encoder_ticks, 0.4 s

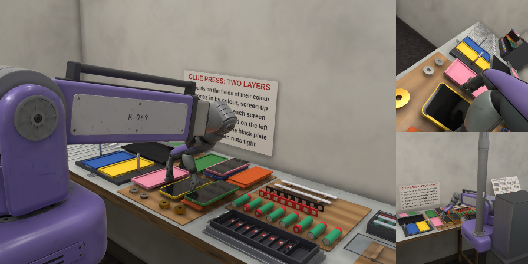R joints -3 79 35 38 -81 -92, 533 144 836, -4 1 -100, 1 100 1, 76, tips 15 2 122, 24 93 122, 6 93 123, -9 32 79, -18 32 71. Torso joints 633. Base. Camera -128 -519 1237, 71 65 -27, 68 -73 2
2010,2947,35,2482,1126,997,76,15,2,122,24,93,122,6,93,123,-9,32,79,-18,32,71,633,0,0,2048

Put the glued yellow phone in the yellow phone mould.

2012,2931,39,2484,1138,985,76,15,2,122,24,93,122,7,92,123,-9,31,78,-17,32,71,633,0,0,2048
